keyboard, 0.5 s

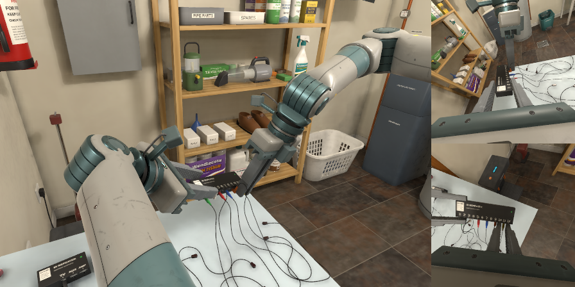R 72 390 529, -41 91 5, 69 27 68, 12. L -21 342 482, 51 56 66, 60 31 -73, 44. Camera 1293, 1 45 89, 100 -2 0

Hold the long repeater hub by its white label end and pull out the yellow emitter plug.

R> d1 f1 s1 e1 x12 L> x10
